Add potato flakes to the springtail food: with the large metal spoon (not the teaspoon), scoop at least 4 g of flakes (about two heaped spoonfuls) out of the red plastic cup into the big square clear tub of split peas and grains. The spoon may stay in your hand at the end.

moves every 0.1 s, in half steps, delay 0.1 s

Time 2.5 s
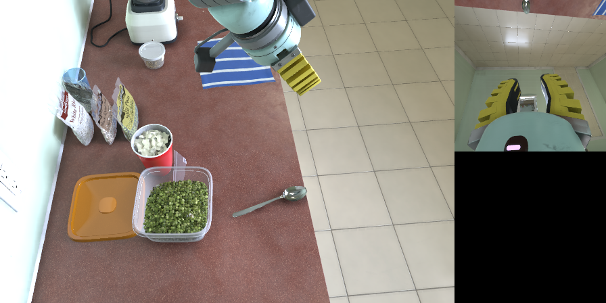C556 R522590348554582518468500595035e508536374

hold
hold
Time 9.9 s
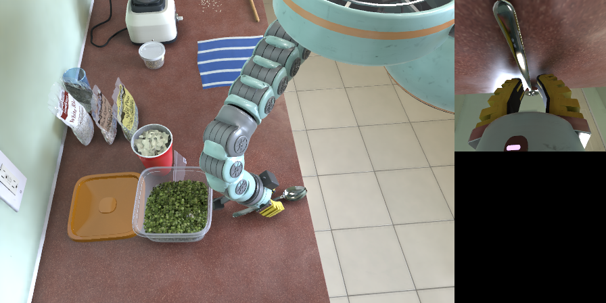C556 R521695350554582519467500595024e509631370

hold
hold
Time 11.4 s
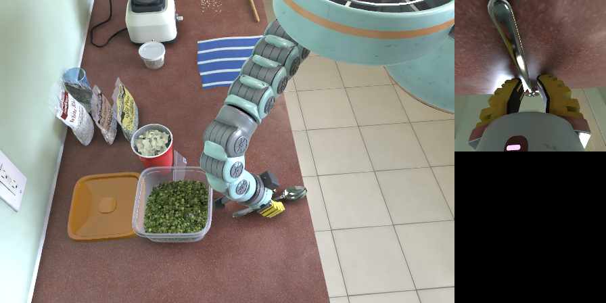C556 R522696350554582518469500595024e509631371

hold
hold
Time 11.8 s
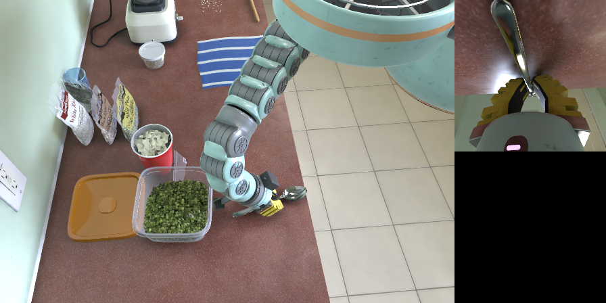C556 R522696350554582518468500595007e509631370

hold
hold
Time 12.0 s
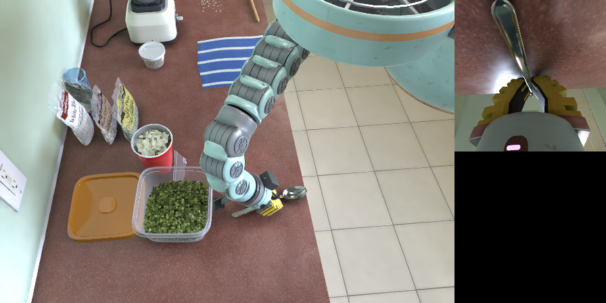C556 R522696350554582518468500595005e509631371

hold
hold
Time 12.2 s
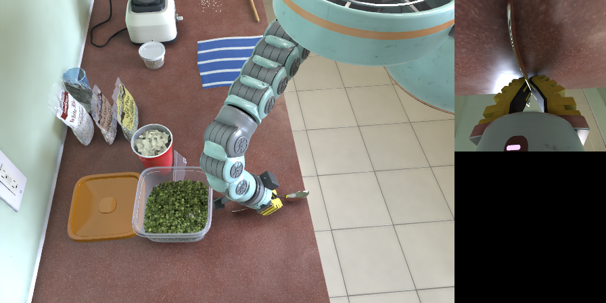C556 R522696350554582518468500595000e509631371

R500496500
R500486500e500486500
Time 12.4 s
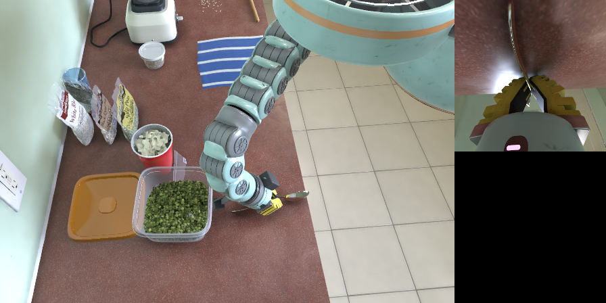C556 R522696350554582518468500595000e509632371

R500472500e500474500
R500460500e500460500
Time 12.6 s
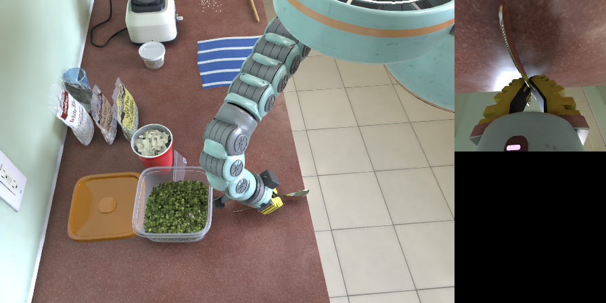C556 R522694350554582518468500595000e509630371

R500450500e498448500
R500446500e498444498
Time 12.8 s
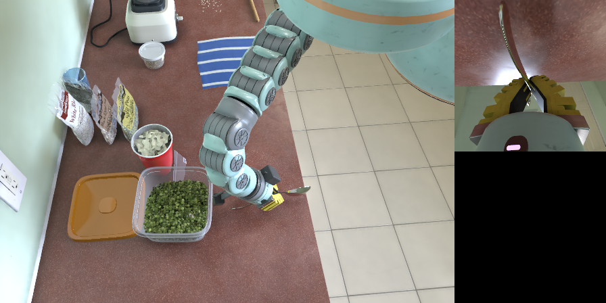C556 R522689350554582518468500595000e509626371

R500450498e498450498
R498456498e500456500
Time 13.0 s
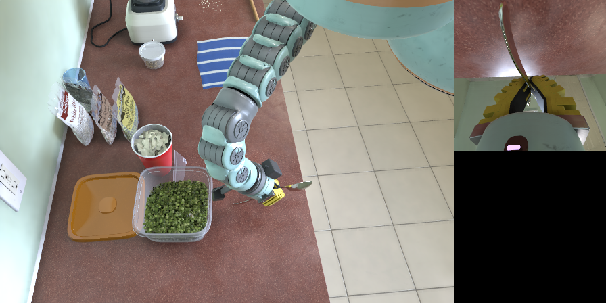C556 R522683350554582519468499595000e509619370

R498462498e500464500
R500462500e500464500
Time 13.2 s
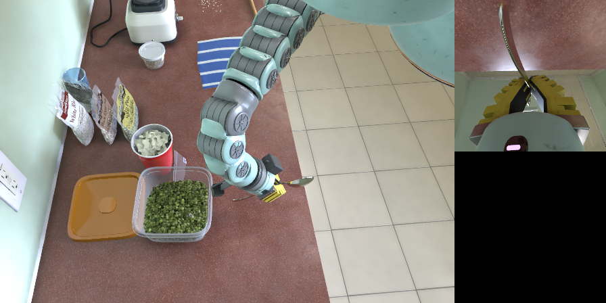C556 R522679350554582518468500595000e509614370

R500460500e500460500
R498460500e500460500
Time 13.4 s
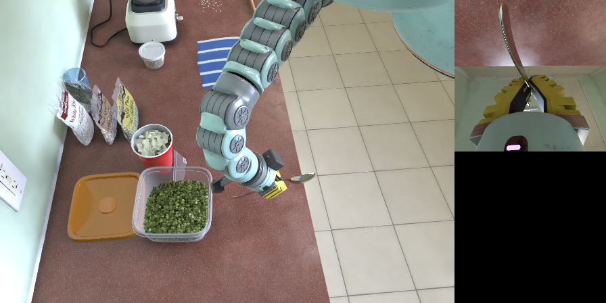C556 R522675350554582518468500595000e509611370

R500458500e500460500
R502458500e500458500
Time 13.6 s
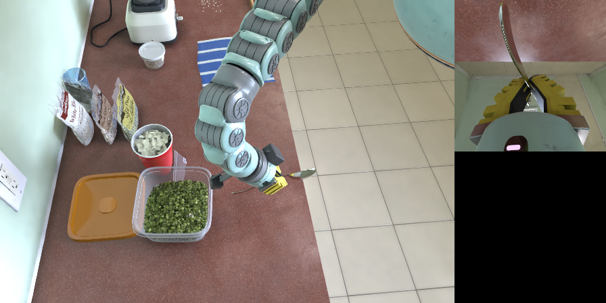C556 R522670350554582518468500595000e509606370

R500464500e502466500
R498478500e504482501
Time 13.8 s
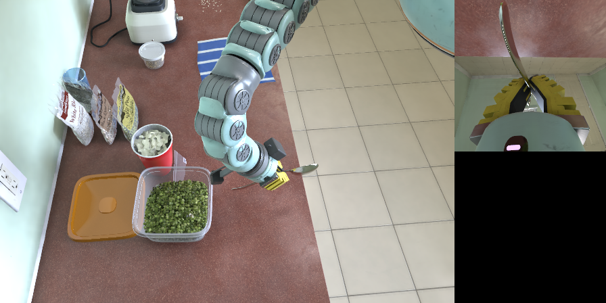C556 R522665350554582518468500595000e509600370

R500492500
hold
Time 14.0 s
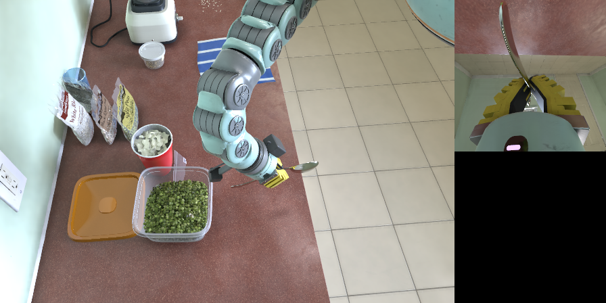C556 R522664349554582518468500595000e509599370

hold
hold
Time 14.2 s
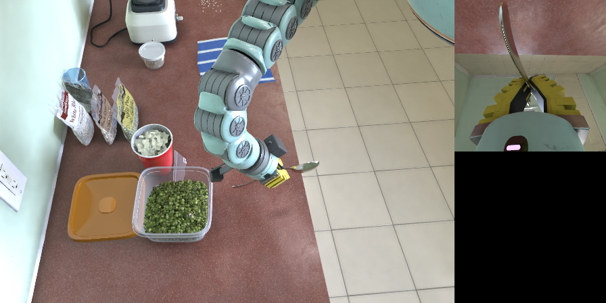C556 R522664350554582518468500595000e509599370

hold
hold
Re501508506
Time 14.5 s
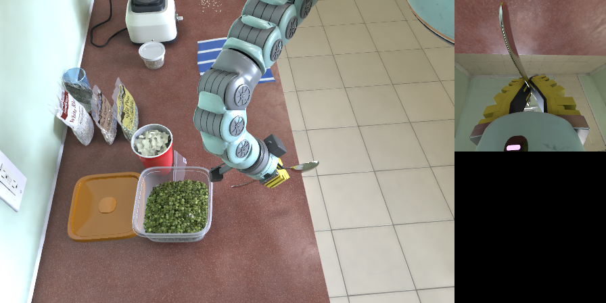C556 R522664350554582518468500595000e509599370

Re502518511
hold
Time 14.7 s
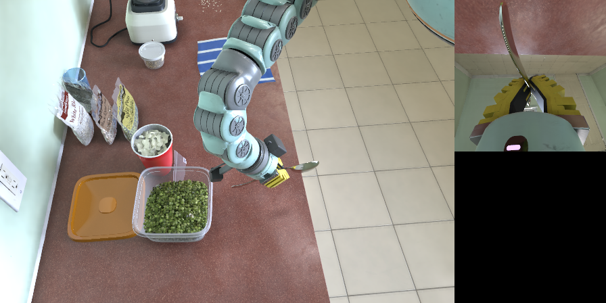C556 R522664350554582518468500595000e509600371

R500498498e505518507
Re508524510
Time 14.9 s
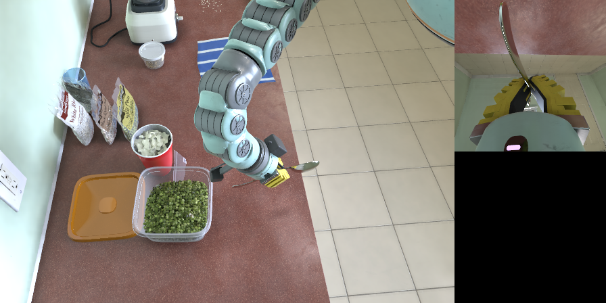C556 R522664350554582518468500595000e510601372

R502500498e511524506
Re510520502
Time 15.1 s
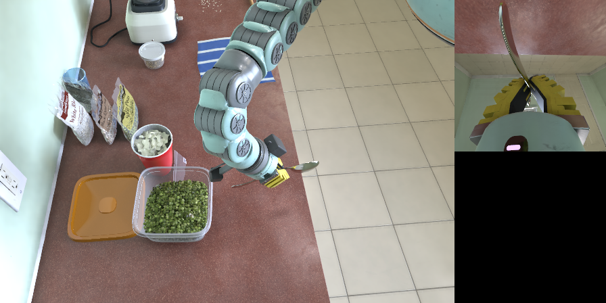C556 R522664350554582519468499595000e511604373

R500500500
Re506512501
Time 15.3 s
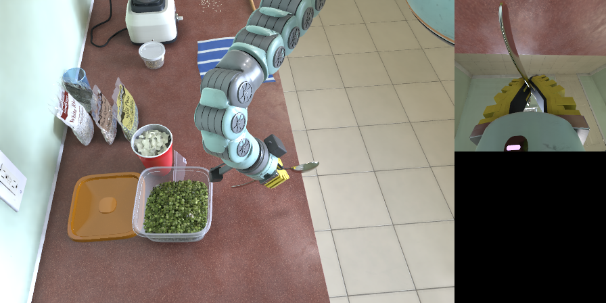C556 R522664349554582518468500595000e512606373

hold
R498498502500498502500
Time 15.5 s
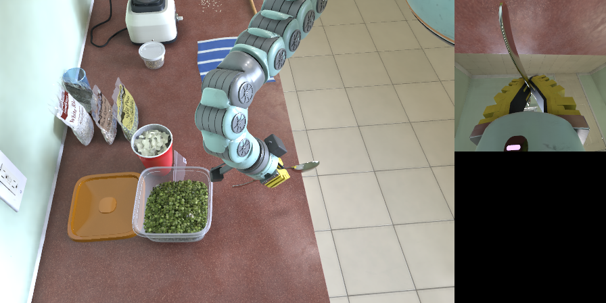C556 R522664350554582519468499595000e512607373

R491498505497494506500
R485496506496490510500
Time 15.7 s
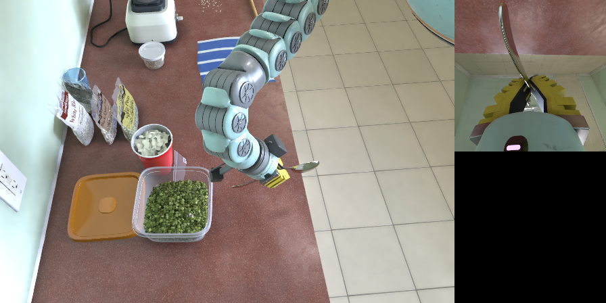C556 R522664350553583519468499595000e513608373

R483494505495488515500
R476492508495484519500
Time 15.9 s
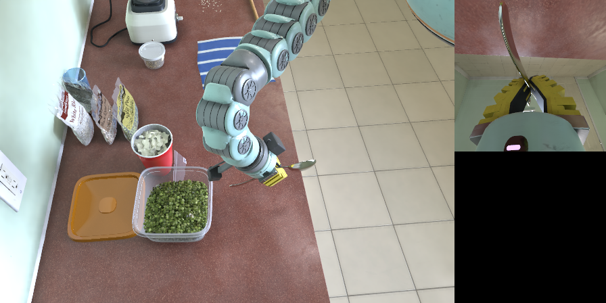C556 R520663350550585519464500593000e514608374

R472490509492480523500
R468490509490478525500e514482515
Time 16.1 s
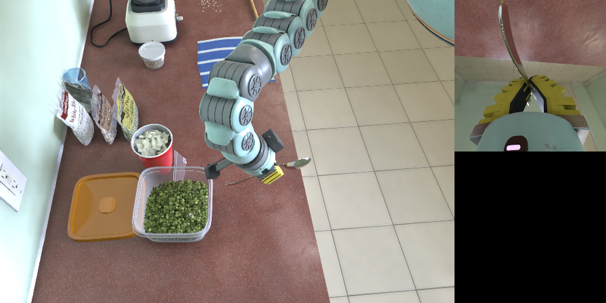C556 R518663351542588520459499591000e515607375

R466488508489478527500
R466486510491478527500
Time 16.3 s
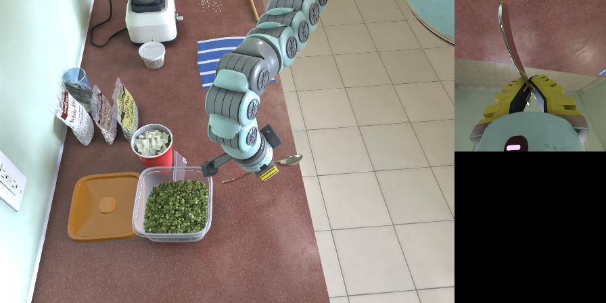C556 R514662352532593520452498588000e517605376

R466488508491476527500e528490517
R465486500490478525500e551512501
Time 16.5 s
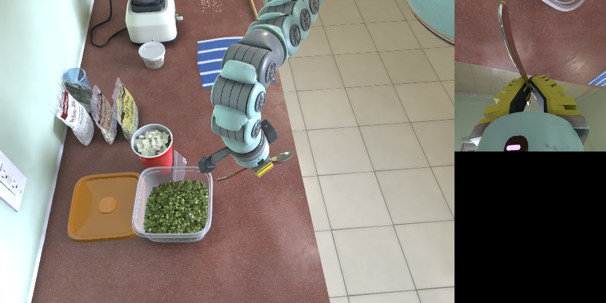C556 R511660354521596520445495583000e518602379

R477490504493484519500e565524489
R482496513497490516500e559522488
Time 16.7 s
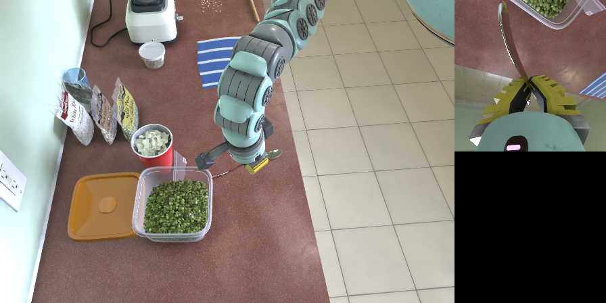C556 R507659354510598517438493578000e523603379

R483498515500490514500e549518488
R478492510497484520500e549512488
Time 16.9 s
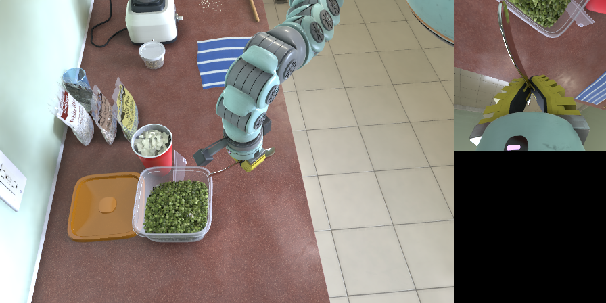C556 R505658355504599515436491576000e529606378

R470486511494478525500
R467484515493476527500
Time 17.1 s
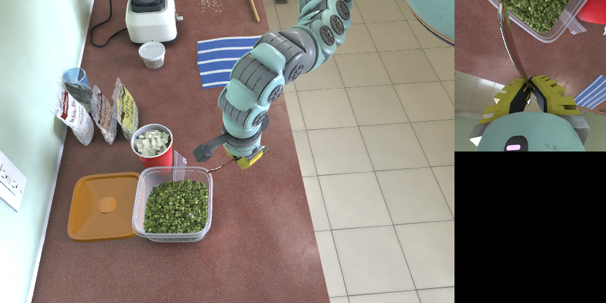C556 R503657356496599514432488572000e534607377

R465482514493478529500
R467482515493478529500
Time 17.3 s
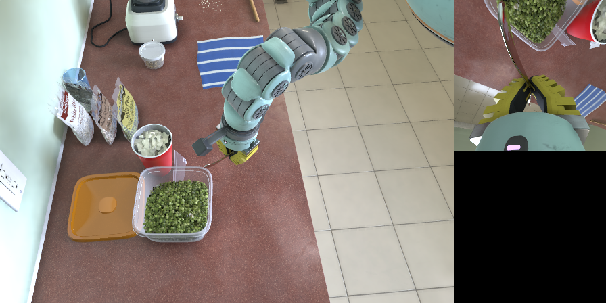C556 R499655357486599510427483567000e540608376

R465480512493476529500
R466480510493476529500
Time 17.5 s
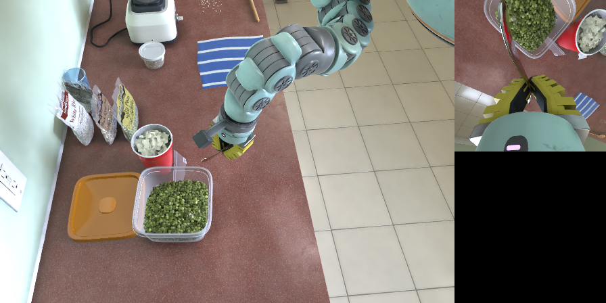C556 R496653359475597505424477561000e544608376

R468480511493476529500
R466480510491476529500
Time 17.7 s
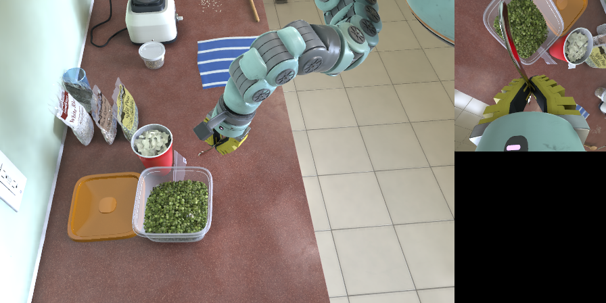C556 R492651360465594500421471555000e547609377

R464480510491476529500
R466482510491476529500e501550518
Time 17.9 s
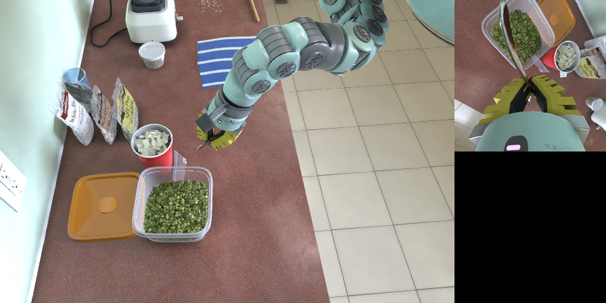C556 R488649362456590493420465549000e550610378

R466486508491478529500e498554522
R462484506490474533500e499544528
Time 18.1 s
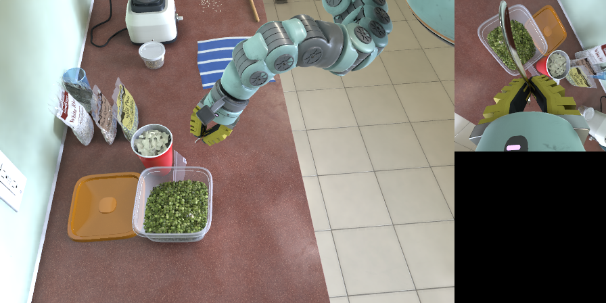C556 R485648363450585487420459543000e551613380

R464492508491476531500e500538533
R466498510489476529500
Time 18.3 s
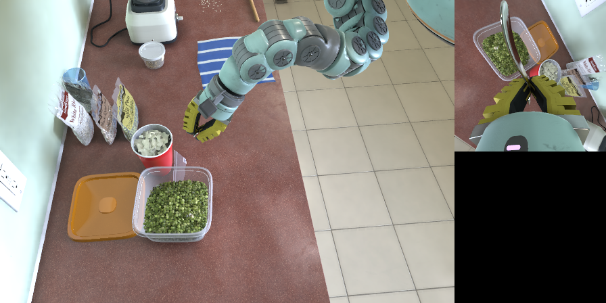C556 R481646364441578479421451537000e550618383

R468502511491476527500
R468500511491478527500
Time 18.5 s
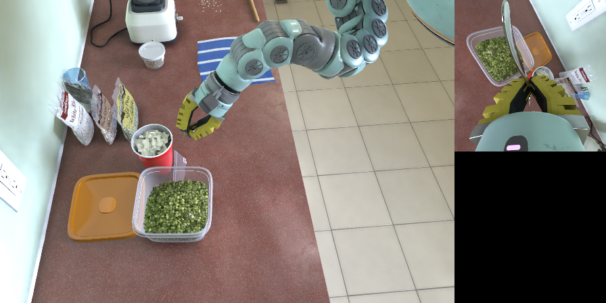C556 R477646365436571470423444532000e550622386

R470500511489480527500
R472500511490482525500
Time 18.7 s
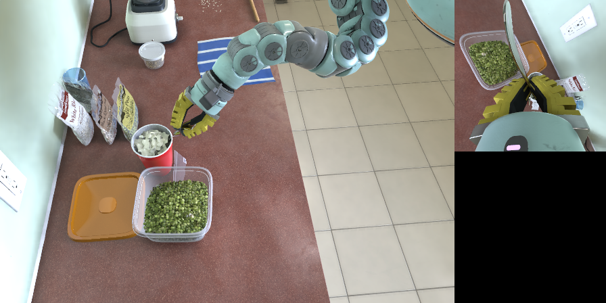C556 R474646366432564463427437527000e549624390

R476500508493484519500
R483500505495488515500
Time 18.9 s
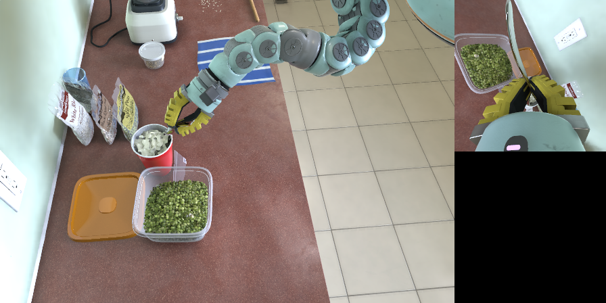C556 R470646368429554455432431523000e547629395

R487500502496490510500
R494502501497494506500
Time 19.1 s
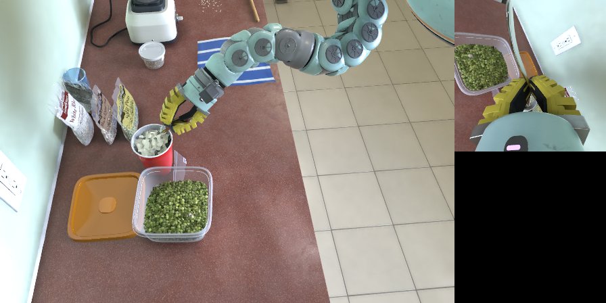C556 R469646368429550452434428522000e546630396

hold
hold
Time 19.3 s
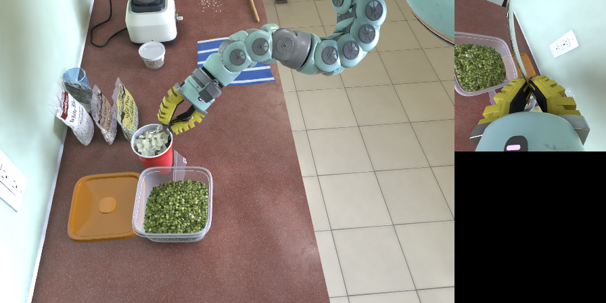C556 R468646368429548449435427521000e545632397

hold
R498506502496504497500
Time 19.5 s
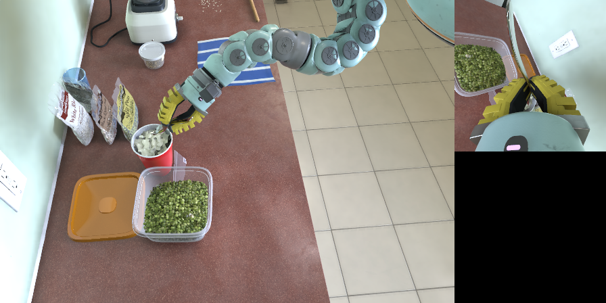C556 R468646368429548449435427521000e545632397

R493514503490506496500
R489524504483510495500
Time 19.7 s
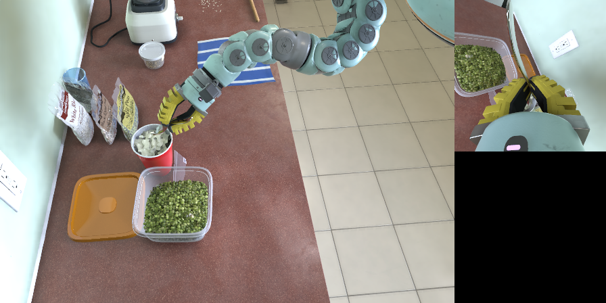C556 R468647368428548449435427523000e546632397

R487530506479512494500
R487534506481510493500
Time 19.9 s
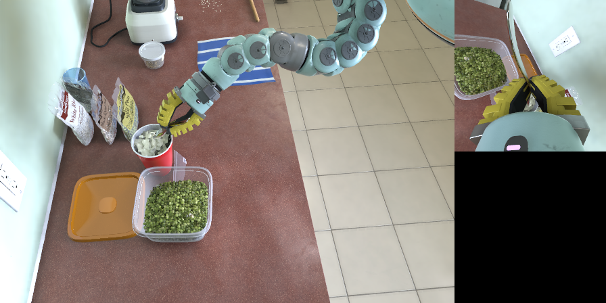C556 R466649369428546449435430529000e545633398

R487534506485508491500
R488532508488504490500
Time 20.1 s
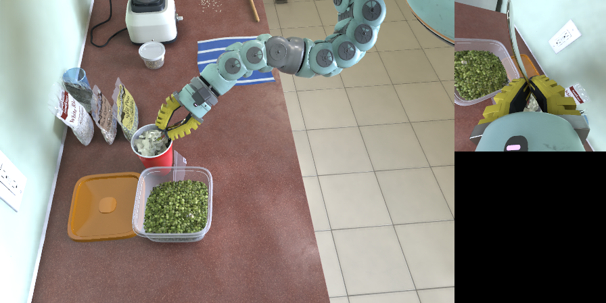C556 R465653369427544448434434537000e545635399

R490534508490502490500
R490530510493502491500
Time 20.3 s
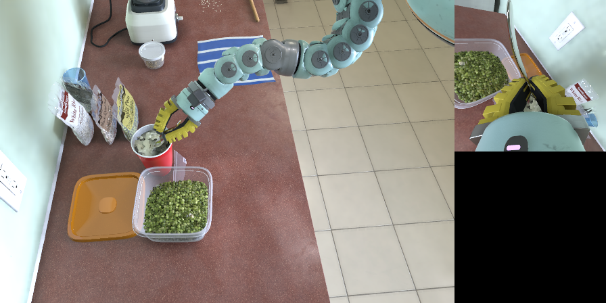C556 R463658370428545447432440542000e542637401

R490526508495500493500
R489520506497500495500
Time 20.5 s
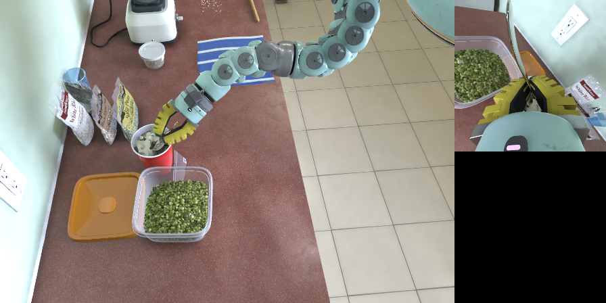C556 R462660371429545447431442543000e541638402

R488514510
R488508510502500502500
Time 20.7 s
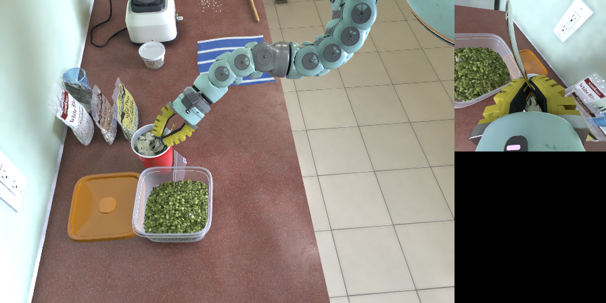C556 R461663372430546446430444544000e540639403

R490506508503500505500
R493502505505500507500
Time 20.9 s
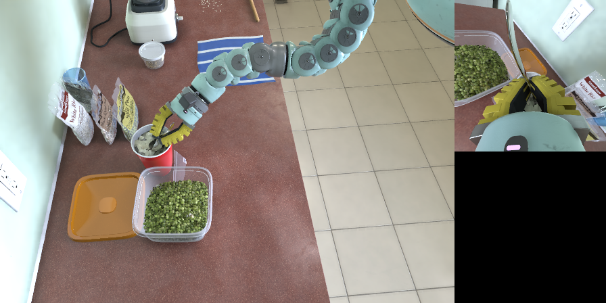C556 R460664373429546446430443544000e538640404

R495502503508500510500
R502500498512500514500
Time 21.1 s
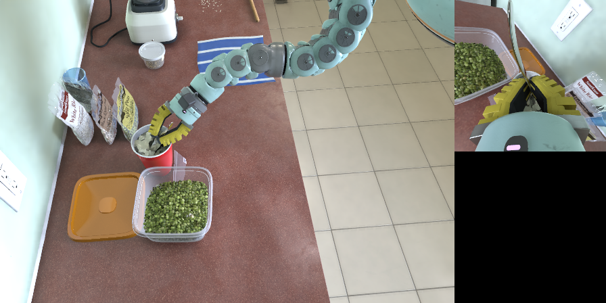C556 R459664374428545447431441543000e538640405

R507496495513500518500
R512496492517500521500
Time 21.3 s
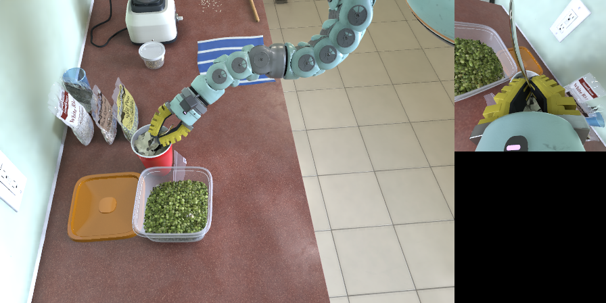C556 R459664374426544449434436540000e539641405

R512496490518500523500
R514496490520500526500
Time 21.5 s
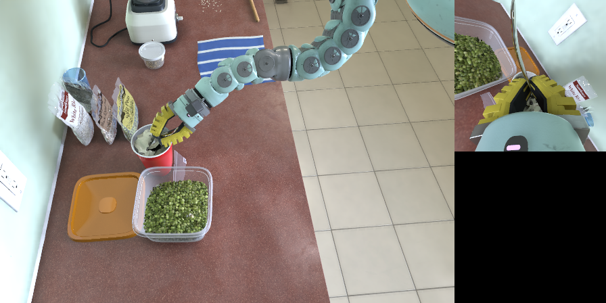C556 R460664373423541451439429536000e542642405

R516500491520500528500
R516500489520500528500
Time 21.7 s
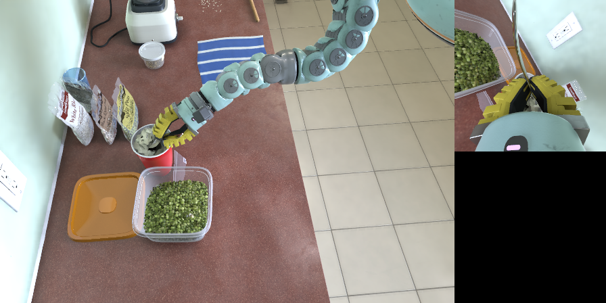C556 R461663372419537454447421530000e545643404

R514500488520500528500
R512502490522500528500
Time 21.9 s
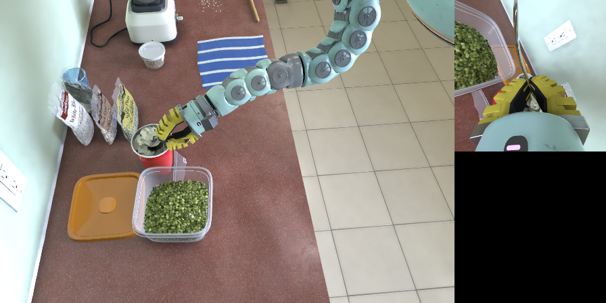C556 R463663370416532456455414524000e547644404

R511502494522500528500
R511502494520500528500
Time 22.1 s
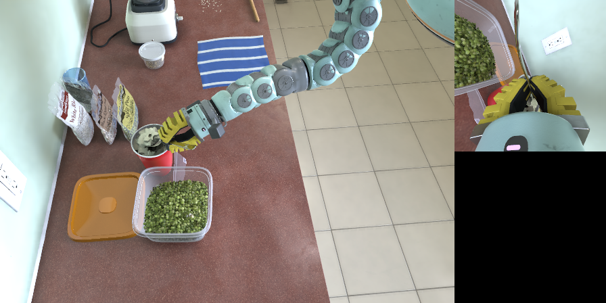C556 R464663369413526458464408517000e549646404

R512504492520500528500
R509500493520502526500
